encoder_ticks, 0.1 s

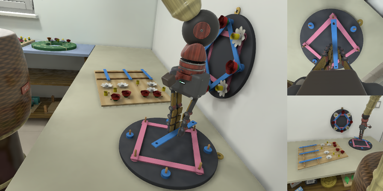R joints 20 51 23 62 0 44 -53, 709 -245 860, -1 1 -100, 55 -84 -1, 17. Torso joints 313. Base. Camera 513 -656 1161, 18 89 -42, 98 -15 10
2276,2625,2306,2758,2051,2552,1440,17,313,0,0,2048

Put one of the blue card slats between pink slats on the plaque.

2308,2680,2274,2694,2043,2590,1465,12,313,0,0,2048
